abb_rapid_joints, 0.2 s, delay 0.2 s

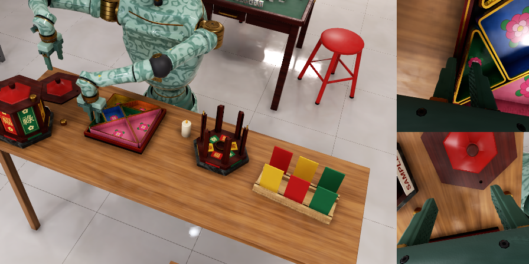R joints 122 78 -94 122 145 -125 -1, 414 -360 189, -1 0 -100, -100 -2 1, 70. L joints 107 -15 -109 55 131 -90 95, 531 -117 47, 0 0 -100, -2 100 0, 18. Torso joints 217. Base. Camera 1569 682 1335, -65 -21 -73, -36 93 5
T_ROB_R: MoveAbsJ [122.0,77.5,-93.7,122.1,145.3,-125.3,-1.4], vmax, fine, tool0;
T_ROB_R: g_MoveTo 69.5;
T_ROB_L: MoveAbsJ [106.9,-15.3,-109.5,54.8,131.3,-89.8,95.4], vmax, fine, tool0;
T_ROB_L: g_MoveTo 18.2;
Set_torso [217.1];
Set_base [0.0,0.0,0.0];

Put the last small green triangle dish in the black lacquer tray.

T_ROB_R: MoveAbsJ [122.0,77.5,-93.7,122.1,145.3,-125.3,-1.3], vmax, fine, tool0;
T_ROB_L: MoveAbsJ [110.8,-11.9,-107.9,60.5,133.6,-91.8,97.9], vmax, fine, tool0;
